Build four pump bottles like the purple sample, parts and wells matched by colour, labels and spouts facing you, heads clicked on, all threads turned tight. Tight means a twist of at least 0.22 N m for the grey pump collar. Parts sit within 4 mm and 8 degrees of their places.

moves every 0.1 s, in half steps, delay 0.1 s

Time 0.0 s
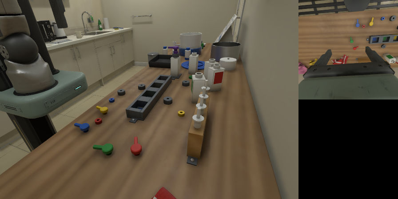C529 R449503325500600500538500593110e390427391

hold
B500504500
B500514500
B501527500
B501540501
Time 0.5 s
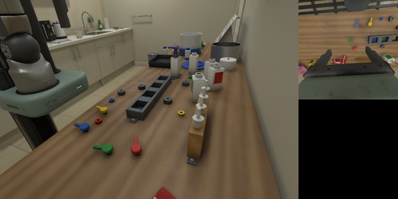C529 R450503328500600500538500593110e391427393

B500550501
B501557501
B501560500
B501560500
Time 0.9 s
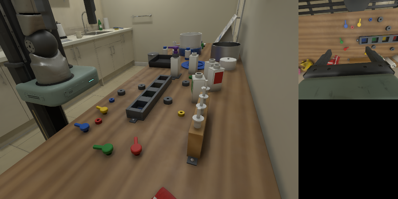C529 R461503353500600500538500593110e402427419

B501557501
B501550501
B501541500
B500529500
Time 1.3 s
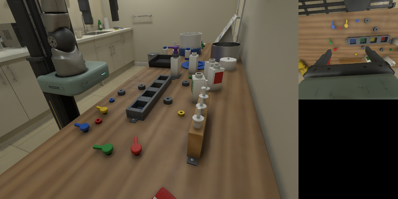C529 R469503372500600500537500593110e409427436

B500516500
hold
hold
hold
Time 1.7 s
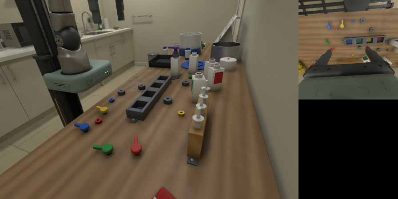C529 R471503378500600500537500593110e412427444

hold
hold
R514496503500498500460
R535498505500496500460
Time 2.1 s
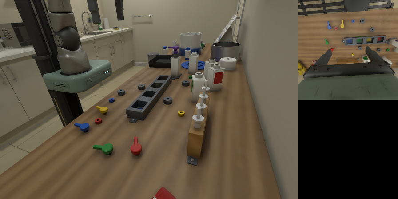C529 R472503377500600500537500593110e412427443

R563520510500494500468
R583546513500492500500
R598560515500492500500
R602564517500492500500
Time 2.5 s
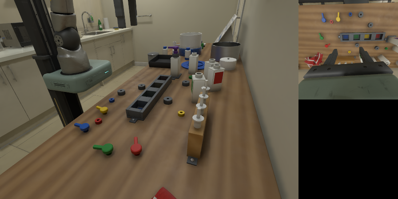C529 R487509380500600500532500595070e421429441

R604564517500490500500
R602564517500490498500
R602564517500490498500
R602564515500490498500
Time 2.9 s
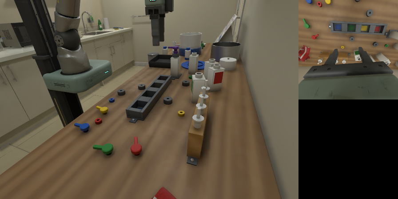C529 R509523384500600500526500597066e439436437

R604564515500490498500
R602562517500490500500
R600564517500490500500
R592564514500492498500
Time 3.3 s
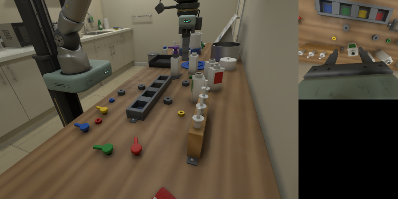C529 R535539388499600501517500599066e461453432

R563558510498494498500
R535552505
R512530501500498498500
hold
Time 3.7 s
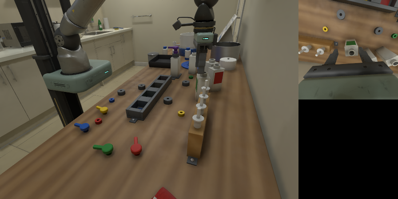C529 R544550389499600500514500599066e469462431

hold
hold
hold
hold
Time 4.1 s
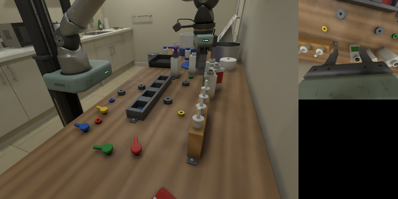C529 R544550389500600500514500599066e469462431

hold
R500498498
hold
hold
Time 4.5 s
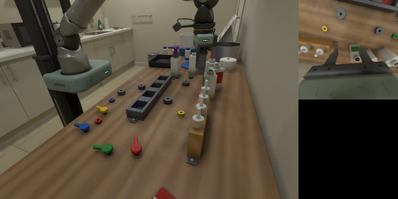C529 R544550389500600500514500599066e469462431

hold
R506486503500484500500
R512476505500464500500
R521480508500434500500
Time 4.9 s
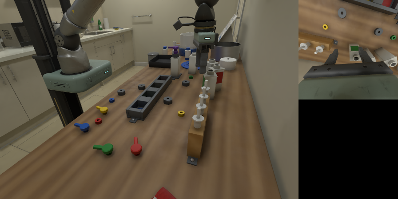C529 R545548390500600500505500600066e469462430

R529492513500408500500
R533496515500396500500
R535496515500394500500e515526489
R533500513500398500500
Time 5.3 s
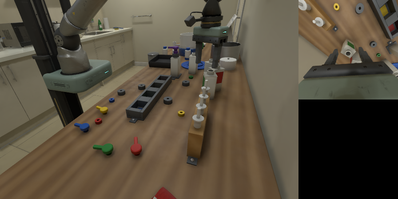C529 R552545393500600500432500574066e471466427

R529506513500408500500
R519518508500438500500
R510534505500468500500
R504548502500486500500
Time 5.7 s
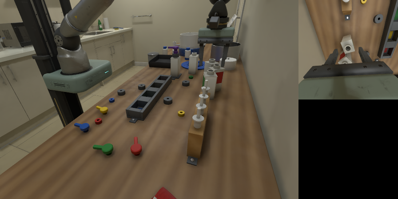C529 R557548395500600500406500534066e473471425

R502556500
R500558500
R500554500500502498491
R500534500
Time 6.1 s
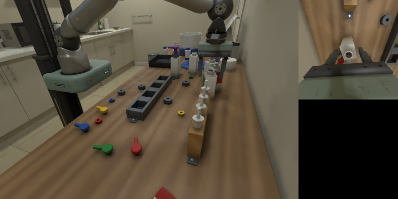C529 R557562395500600500405500531057e476476424

R500510500500500500500
hold
R500500500500500500491
hold
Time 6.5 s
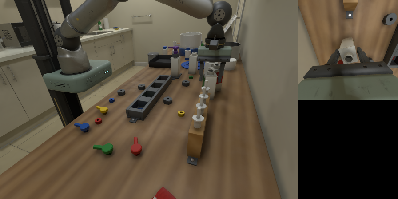C529 R557563395500600500405500531048e476476423

hold
hold
R482480500500514500500
R460462500498532502500
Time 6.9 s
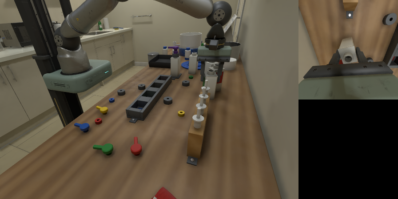C529 R557563395500600500405500532048e476476423

R424458499498558502500
R392468500498584504500
R375470499496596504500
R373470499495598507500
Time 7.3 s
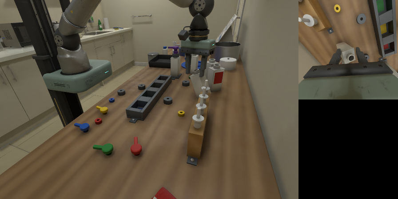C529 R538554394498600499433499575048e466460428

R373470499495600507500e438432548
R373472499494600505500e438438548
R381474498494594503500
R391480498492584505500
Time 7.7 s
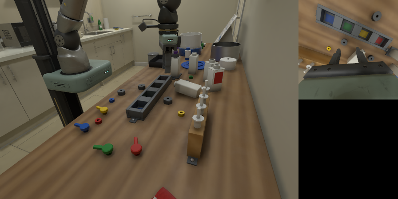C529 R507548394494600498511503599048e448441439

R426504501494558505500
R462524501498530502500
R486520497500512502500
R496506498
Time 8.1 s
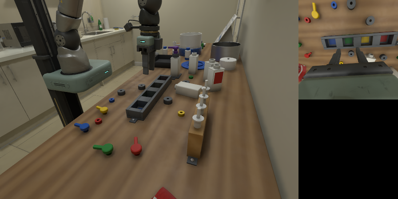C529 R496550394492600498539505592048e444438442

hold
R502500500498500500500
hold
R500500500500500500500
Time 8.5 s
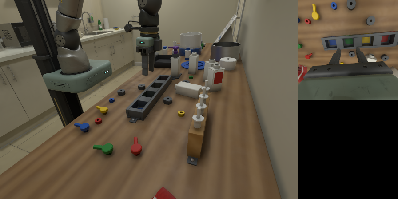C529 R496550394491600497540506592048e444438442

R500498500502500502500
R496484502505500512500
R494472503510500523500
R488472505518500543500
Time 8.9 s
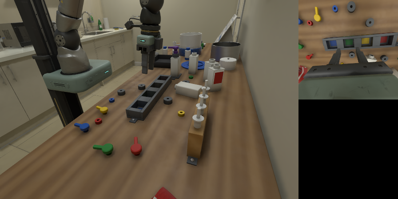C529 R495547394483598501539506592048e446440441

R484482505523500558500
R488500505520500548500
R492516505513500529500
R496514502505500514500
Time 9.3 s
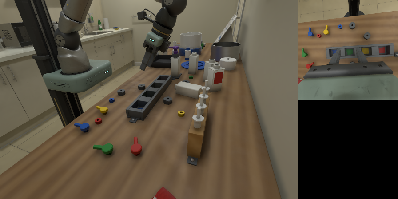C529 R493546395452586514537506593048e460450437

R500506500
hold
hold
hold
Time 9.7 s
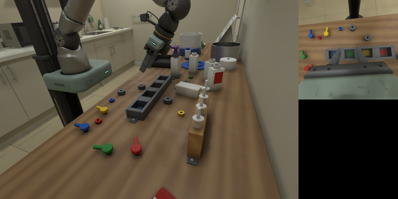C529 R493546395450585514537506593048e461451436

hold
R504492500500500498500
R510486499499500494500
R508496499
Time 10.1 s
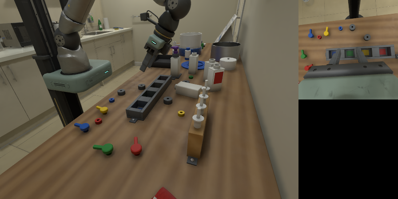C529 R493545395451586514537506593048e460451436

R502508500
R504510502
R506506501
R502508500502500496500
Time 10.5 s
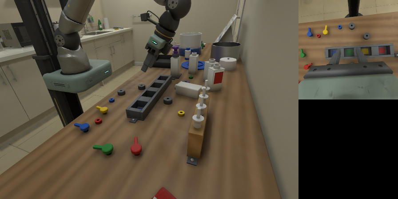C529 R495546395452587514537505593048e461451436

R494512499503500494500
R488514497505500490500
R488516495505500488500
R490522495
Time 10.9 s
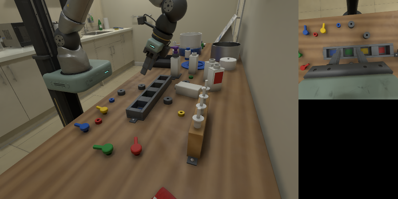C529 R493550395459589517537500593048e458449435

R496528498
R502522500
R500512500
R500506500
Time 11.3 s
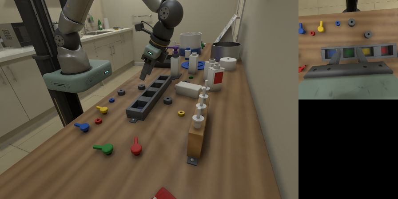C529 R492554395459590517537499593048e459451434

hold
hold
hold
R500478500
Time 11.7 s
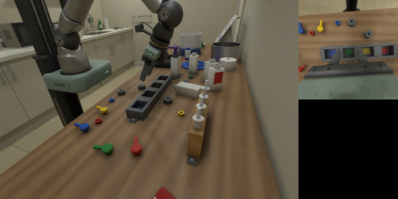C529 R492554395459590517537499593048e460451434

R500460500
R500454500
R500460500
R500476500
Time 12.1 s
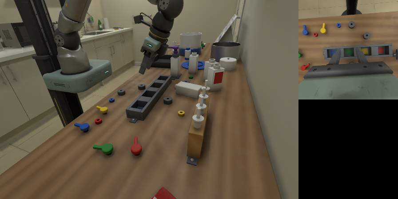C529 R492546395459590517537499593048e457448434

hold
hold
hold
R504512500497500506500
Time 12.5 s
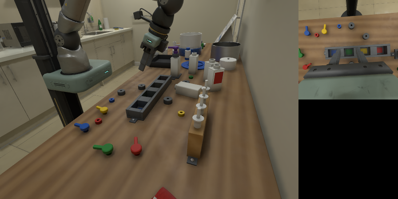C529 R492545395459590517537499593048e456447435

R510524501493500511500
R512520503495500508500
R508508503
R502508500502500498500
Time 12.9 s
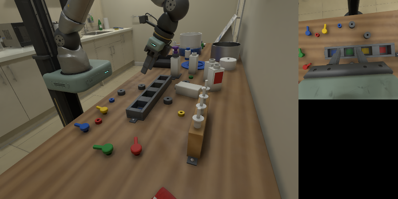C529 R494548395454588514537504593048e460451435

R496512498503500492500
R488514495503500490500
R486516495503500490500
R492524497503500492500
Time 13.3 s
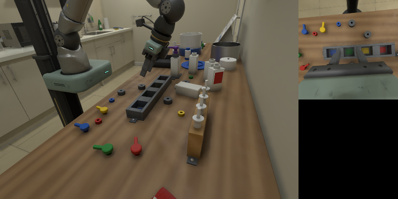C529 R493551394459590516538500593048e459450434

R498528498
R500522500
R500514500
hold
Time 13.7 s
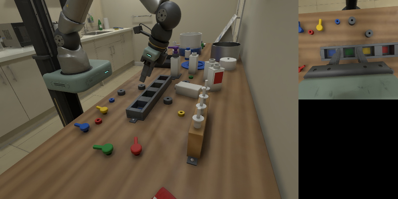C529 R492556394462591517537498593048e459450433

hold
hold
R500476500e495494510
R500456500
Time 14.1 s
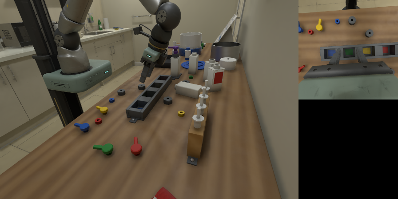C529 R492554394462591517538498593048e458450434

R500448502
R500456500
R500474500
hold
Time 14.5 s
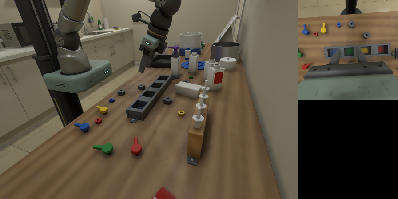C529 R492545394462591517538498593048e455447435

hold
hold
hold
hold
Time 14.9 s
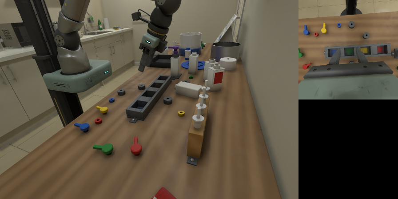C529 R492545394462591517537498593048e455447435

hold
hold
hold
R508514501495500508500
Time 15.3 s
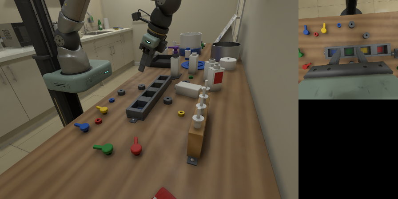C529 R492545394462591517538498593048e455447435

R514526503491500517500
R514522505495500512500
R508508503
R500506502502500498500
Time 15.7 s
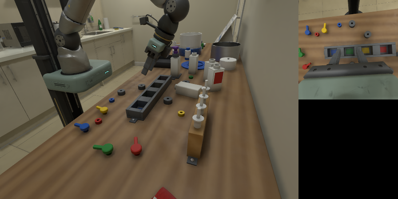C529 R494549395455588514537505593048e460451436

R496512498503500494500
R490514495503500490500
R486516495503500488500
R492522497503500492500
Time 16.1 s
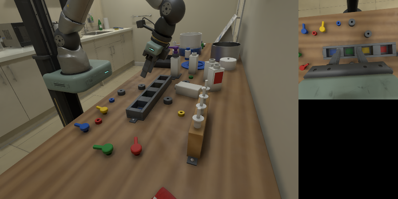C529 R493552394461591516537500593048e458450435

R496526498
R500524500
R500514500
hold
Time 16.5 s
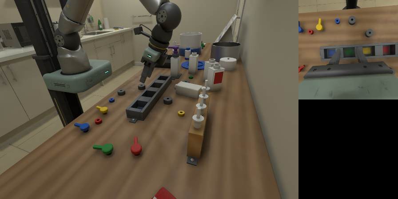C529 R492557394462591517538499593048e459451433

hold
hold
R500500500500500500516
hold
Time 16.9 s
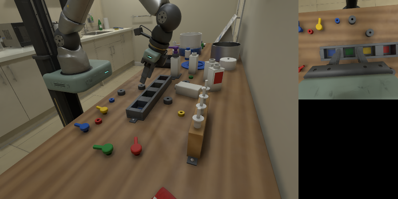C529 R492557394462591517538499593048e460451433

hold
hold
R500486500
R502458500500498500500
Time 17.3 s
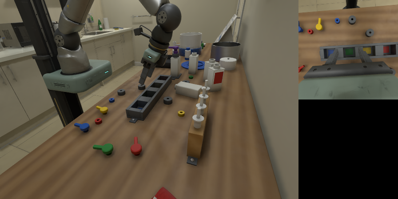C529 R492557394461591517538499593064e460451433

R518444504504486496500
R545452510511466487500
R576470517518442480500
R602486523522422474500
